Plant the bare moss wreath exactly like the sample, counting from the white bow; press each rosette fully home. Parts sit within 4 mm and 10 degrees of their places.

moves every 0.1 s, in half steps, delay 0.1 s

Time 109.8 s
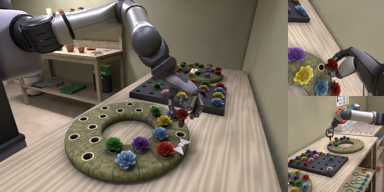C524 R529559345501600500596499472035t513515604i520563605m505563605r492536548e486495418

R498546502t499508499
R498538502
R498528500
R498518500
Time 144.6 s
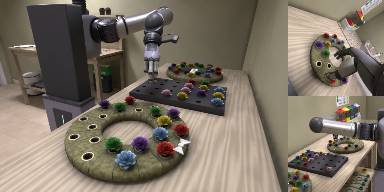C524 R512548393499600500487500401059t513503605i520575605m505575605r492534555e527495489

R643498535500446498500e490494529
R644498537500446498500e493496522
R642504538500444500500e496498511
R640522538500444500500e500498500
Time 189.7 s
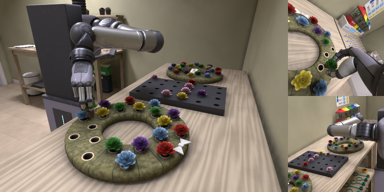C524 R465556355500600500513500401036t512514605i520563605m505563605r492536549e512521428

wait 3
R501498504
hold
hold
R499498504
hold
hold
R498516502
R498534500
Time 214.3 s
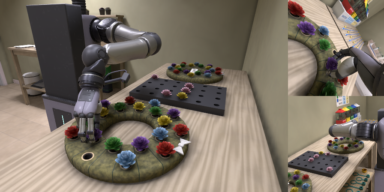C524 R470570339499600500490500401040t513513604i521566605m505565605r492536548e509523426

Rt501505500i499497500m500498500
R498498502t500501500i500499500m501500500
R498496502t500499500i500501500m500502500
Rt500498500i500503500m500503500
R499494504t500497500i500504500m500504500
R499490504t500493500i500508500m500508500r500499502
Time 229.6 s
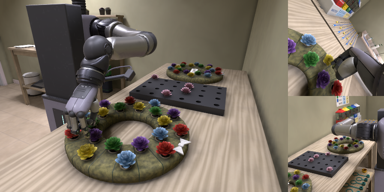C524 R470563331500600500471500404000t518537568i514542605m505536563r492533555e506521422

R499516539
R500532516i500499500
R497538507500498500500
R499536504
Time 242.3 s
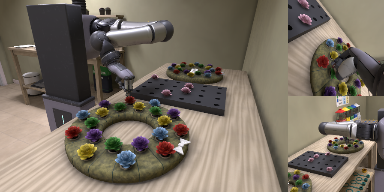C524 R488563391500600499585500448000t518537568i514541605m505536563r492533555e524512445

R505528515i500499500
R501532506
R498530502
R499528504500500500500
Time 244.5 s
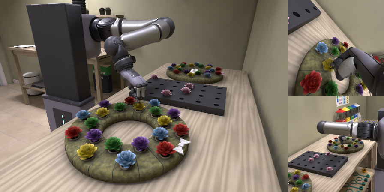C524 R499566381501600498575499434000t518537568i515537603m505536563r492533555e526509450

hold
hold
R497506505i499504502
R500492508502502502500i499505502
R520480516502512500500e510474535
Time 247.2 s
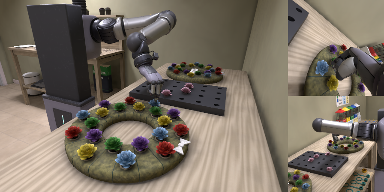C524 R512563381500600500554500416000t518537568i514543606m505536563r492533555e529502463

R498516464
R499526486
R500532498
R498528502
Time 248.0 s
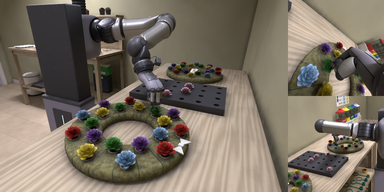C524 R512566372501600498549498413000t518537568i515537603m505536563r492533555e528505457

hold
Ri499504502
R497524507
R497508507i499506502
R502492508i499507502
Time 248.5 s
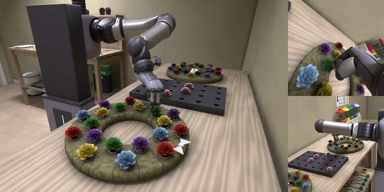C524 R513566372501600498549498413000t518537568i515536603m505536563r492533555e528505456

R523482501502504502500
R550474493500506500500
R569476488498510500500i500499500
R575486487498510500500
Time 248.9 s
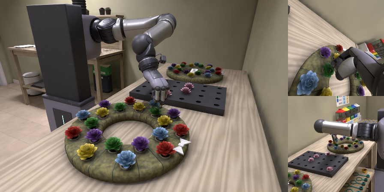C524 R517564371500600500547500412000t518537568i514543605m505536563r492533555e528504458

R557502491i500496499
R536516494500504500500i500499500
R514528499
R502534502
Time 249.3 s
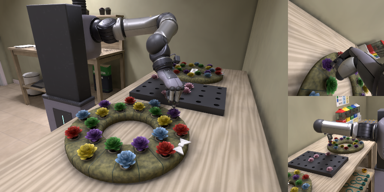C524 R527564369500600500543500410000t518537568i514540605m505536563r492533555e528504460

R498530502
R499530504
R499530504
hold
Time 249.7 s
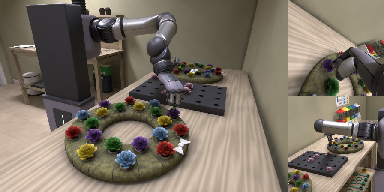C524 R527566369501600498543498410000t518537568i515538604m505536563r492533555e528504460

hold
hold
R497510507i499504501
R495492503i499505502
R482482484502502502500
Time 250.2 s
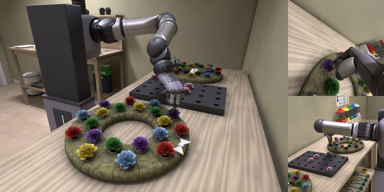C524 R527566369501600499543499410000t518537568i515538604m505536563r492533555e528504459

R467474462500506502500i499504501
R451476445500508500500i500502501
R448486440500508500500i500501500
R461502453i500501500
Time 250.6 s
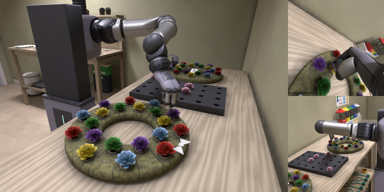C524 R522563362500600500540500408000t518537568i514541605m505536563r492533555e527506455

R477516472i500499500
R492528490i500498500
R496534499
R498530502i500499500
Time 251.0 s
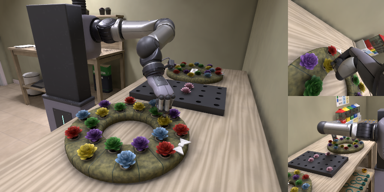C524 R518566357500600500538500408000t518537568i515540604m505536563r492533555e525510449

R497530505
R497528505502502502500
Ri500503501
hold
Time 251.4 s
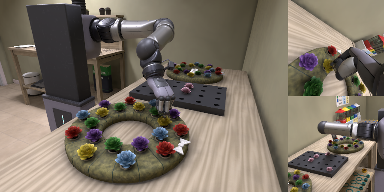C524 R518566356501600498538498408000t518537568i515538604m505536563r492533555e525510448

Ri499504501
hold
R497526507i499505502
R495510507i499506502
R499492504
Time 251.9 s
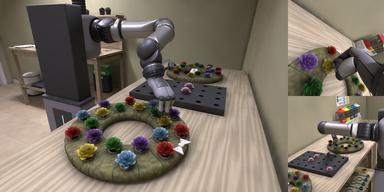C524 R518566356500600498538498407000t518537568i515538604m505536563r492533555e525510448

R513482487502504502500
R531474466500508500500i499505502
R546476449500510500500i500499500
R549486446500512500500i500497499
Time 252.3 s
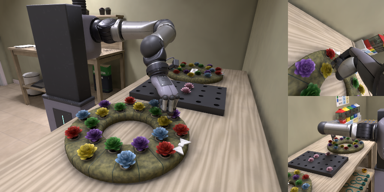C524 R521564353500600500535500406000t518537568i514544606m505536563r492533555e525510447

R539502456
R523516474
R510528490i500499500
R502534500i500499500
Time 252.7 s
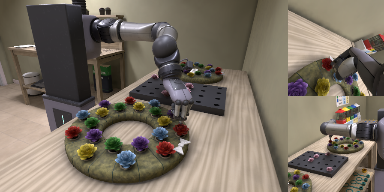C524 R528564346500600500531500405000t518537568i514541605m505536563r492533555e522513441

R498530502
R499532506i500501500
Ri500502501
Ri500502501
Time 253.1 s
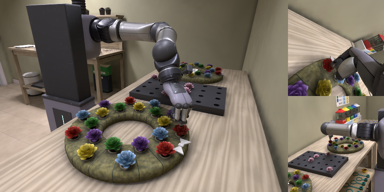C524 R528566345500600498531498405000t518537568i515537603m505536563r492533555e521514441

Ri500501501
Ri499503501
Ri499504501
R499526506504500501500i499506502
R499510506i499505502
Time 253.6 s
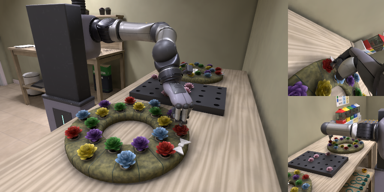C524 R528566345500600498531498405000t518537568i515537603m505536563r492533555e521514441

R495492505
R475482497502502502500
R450474489500506500500i499506502
R427474484500508500500i500502500
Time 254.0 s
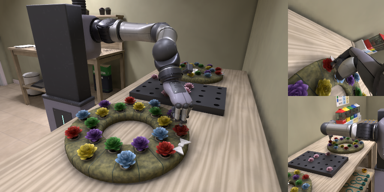C524 R527566345500600500531500405000t518537568i514541605m505536563r492533555e521514441

R420484483500508500500i500499500
R439502485i500497499
R465516491
R485530497
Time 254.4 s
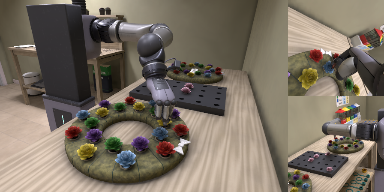C524 R516563342500600500527500404000t518537568i514542605m505536563r492533555e519515437

R495536503
R498532502
R499532504
hold
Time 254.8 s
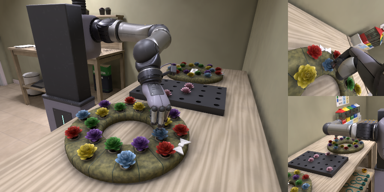C524 R513566341500600499526499404000t518537568i515539604m505536563r492533555e518516436

R499530504i499503501
Ri499504502
Ri499505502
Ri499506502
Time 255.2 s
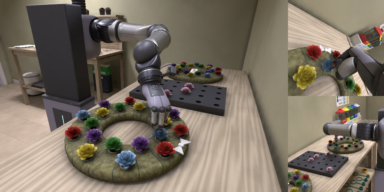C524 R514566341500600498526498404000t518537568i515536603m505536563r492533555e518516436

R499526506i499505502
R499510506
R498492500
R501482479504502499500i499506502
R504474452500504500500i499506502e466518458
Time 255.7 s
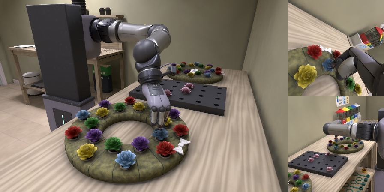C524 R514566341500600499526499404000t518537568i515538604m505536563r492533555e518516436

R505474431500504500500i500502501
R504488427500504500500i500498499
R504504444
R503516467
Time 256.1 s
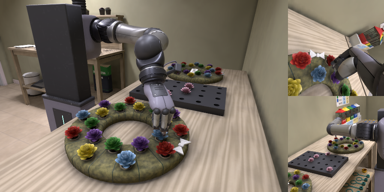C524 R514563331500600500524500403000t518537568i514542605m505536563r492533555e511519427

R501528487i500498500
R500534498i500498499
R500530502i500498500
R499532504
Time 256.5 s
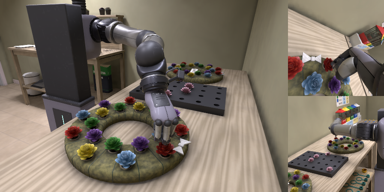C524 R515566326500600499524499403000t518537568i515538604m505536563r492533555e506521423

hold
hold
Ri499504501
Ri499505502
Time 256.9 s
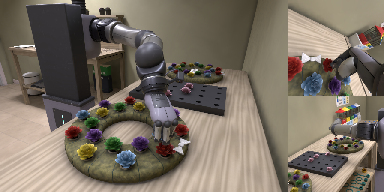C524 R515566325500600498523498403000t518537568i515536603m505536563r492533555e505521422

hold
R499526506
R499510506i499507502
R495492507504502501500i499508503
R474480514502504502500i499507502
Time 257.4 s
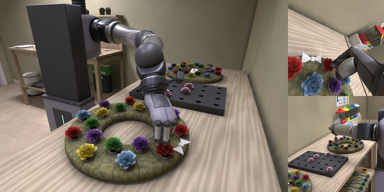C524 R515566326500600498524498403000t518537568i515536603m505536563r492533555e505521422

R451472519500508500500i499507502
R429474528498510500500i499503501
R423484532500512500500i500501500
R440504526500510500500i500499500
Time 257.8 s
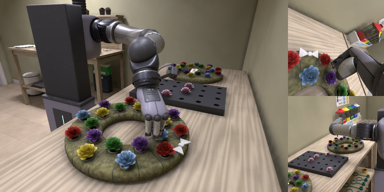C524 R508563328500600500520499402000t518537568i514541605m505536563r492533555e509519425

R464518514
R485530507
R495536503
R497532505
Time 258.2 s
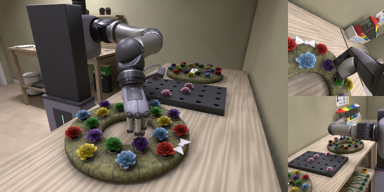C524 R501565331500600500515499401000t518537568i514541605m505536563r492533555e510519427

R497534505e495518497
Re496518499
hold
Ri499504501
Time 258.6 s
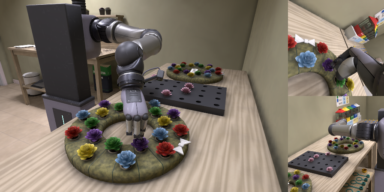C524 R500566331500600497515497401000t518537568i515538604m505536563r492533555e510520426

hold
hold
R499510506i499503501
R497492503i499504502
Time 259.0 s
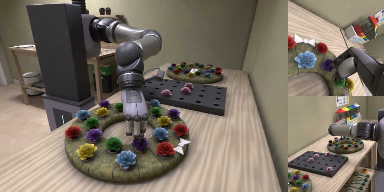C524 R500566330500600497515497401000t518537568i515537603m505536563r492533555e510521426

R486480483504504501500i499505502
R472474459502506502500i499503501
R460474441500510500500i500501500
R457486436500510500500i500499500
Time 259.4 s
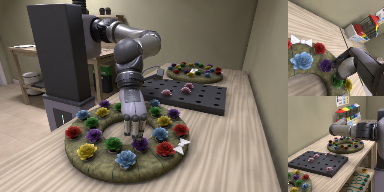C524 R499564328500600500514500401000t518537568i514542605m505536563r492533555e507521424

R469502452
R481516471498504500500
R492530492
R498536498
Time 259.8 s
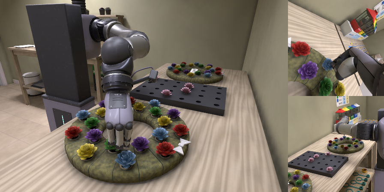C524 R493563319500600501509501400000t518537568i514540605m505536563r492533555e496521416

R498534502
R499534504
R501534504504500499500
hold
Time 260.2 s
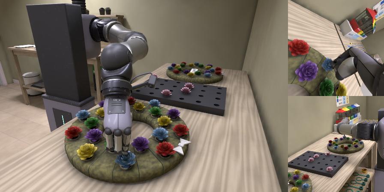C524 R492566318499600498509498400000t518537568i515538604m505536563r492533555e495522415

R501532506i499504501
hold
hold
R502512508i499503501
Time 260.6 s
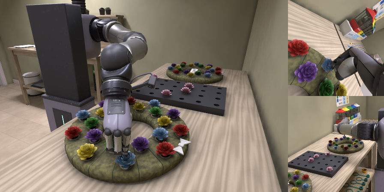C524 R492566317500600498509498400000t518537568i515537603m505536563r492533555e494522415

R498492511i499504502
R486480528504502499500i499505502
R472474547502504500500i499503501e551496534
R458474567500506500500e561498542
